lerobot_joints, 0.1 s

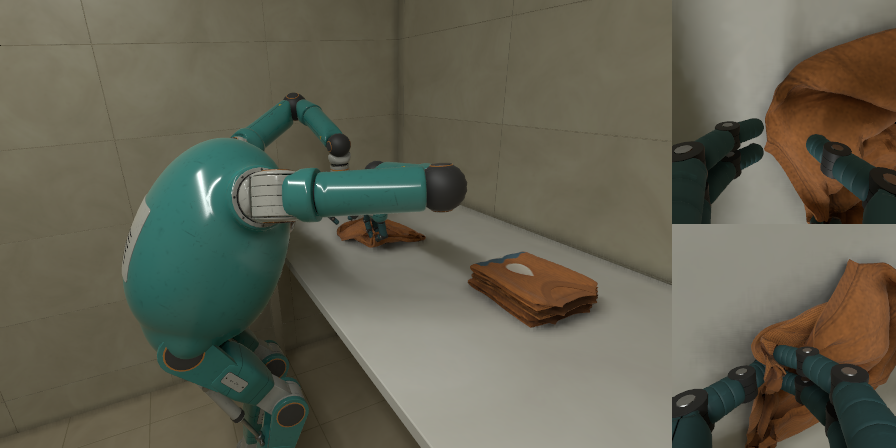R joints 108 61 -78 128 76 -60 5, 434 -11 43, 19 41 -89, -4 91 41, 0, tips 0 -18 144, 12 0 145, -12 -2 146. L joints 137 65 -103 130 -77 68 84, 384 116 68, 0 0 -100, 100 -6 0, 35, tips 0 27 145, 12 -25 148, -12 -25 147. Torso joints 374. Base. Camera -102 -993 490, 36 87 -34, 91 -40 -5
{"right_j1.pos": 107.9, "right_j2.pos": 60.8, "right_j3.pos": -77.8, "right_j4.pos": 127.6, "right_j5.pos": 75.8, "right_j6.pos": -59.5, "right_j7.pos": 5.2, "right_grip.pos": 0, "right_thumb_x.pos": 0.0, "right_thumb_y.pos": -17.7, "right_thumb_z.pos": 143.5, "right_index_x.pos": 11.5, "right_index_y.pos": -0.4, "right_index_z.pos": 145.1, "right_middle_x.pos": -11.5, "right_middle_y.pos": -1.6, "right_middle_z.pos": 145.7, "left_j1.pos": 137.1, "left_j2.pos": 65.0, "left_j3.pos": -103.0, "left_j4.pos": 129.8, "left_j5.pos": -77.2, "left_j6.pos": 68.1, "left_j7.pos": 84.0, "left_grip.pos": 27, "left_thumb_x.pos": 0.0, "left_thumb_y.pos": 27.0, "left_thumb_z.pos": 144.8, "left_index_x.pos": 11.5, "left_index_y.pos": -24.7, "left_index_z.pos": 147.6, "left_middle_x.pos": -11.5, "left_middle_y.pos": -24.6, "left_middle_z.pos": 147.2, "t1.pos": 374.4, "forward.pos": 0.0, "left.pos": 0.0, "turn_left.pos": 0.0}

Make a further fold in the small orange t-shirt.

{"right_j1.pos": 107.9, "right_j2.pos": 60.9, "right_j3.pos": -77.8, "right_j4.pos": 127.6, "right_j5.pos": 75.7, "right_j6.pos": -59.5, "right_j7.pos": 5.2, "right_grip.pos": 0, "right_thumb_x.pos": 0.0, "right_thumb_y.pos": 3.2, "right_thumb_z.pos": 133.9, "right_index_x.pos": 11.5, "right_index_y.pos": -16.0, "right_index_z.pos": 135.5, "right_middle_x.pos": -11.5, "right_middle_y.pos": -18.9, "right_middle_z.pos": 135.2, "left_j1.pos": 136.3, "left_j2.pos": 64.6, "left_j3.pos": -103.8, "left_j4.pos": 130.8, "left_j5.pos": -79.3, "left_j6.pos": 67.4, "left_j7.pos": 86.9, "left_grip.pos": 28, "left_thumb_x.pos": 0.0, "left_thumb_y.pos": 26.8, "left_thumb_z.pos": 144.5, "left_index_x.pos": 11.5, "left_index_y.pos": -25.0, "left_index_z.pos": 146.6, "left_middle_x.pos": -11.5, "left_middle_y.pos": -24.8, "left_middle_z.pos": 146.7, "t1.pos": 374.4, "forward.pos": -0.1, "left.pos": 0.0, "turn_left.pos": 0.0}
